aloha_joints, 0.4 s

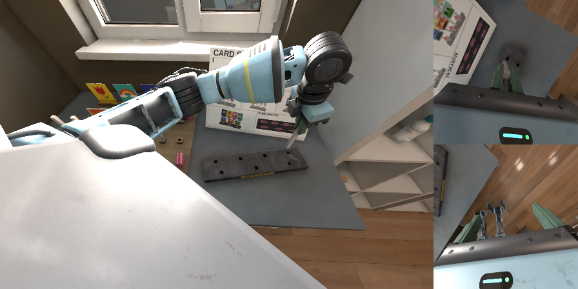R joints 141 62 -78 125 -64 107 -111, 375 -271 287, 1 1 -100, -1 -100 -1, 110. L joints 107 15 -63 85 68 -97 18, 588 28 151, 19 -17 -97, -70 -71 -1, 11. Torso joints 349. Base. Head 38 54. Camera 191 45 480, 46 36 -81, 61 -79 0
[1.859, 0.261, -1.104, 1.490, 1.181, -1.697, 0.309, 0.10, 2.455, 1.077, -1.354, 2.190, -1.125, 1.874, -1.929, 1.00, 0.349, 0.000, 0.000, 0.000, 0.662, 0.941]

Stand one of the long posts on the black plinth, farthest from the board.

[1.850, 0.232, -1.113, 1.450, 1.157, -1.669, 0.306, 0.00, 2.455, 1.078, -1.354, 2.190, -1.125, 1.873, -1.930, 1.00, 0.349, 0.000, 0.000, 0.000, 0.662, 0.941]
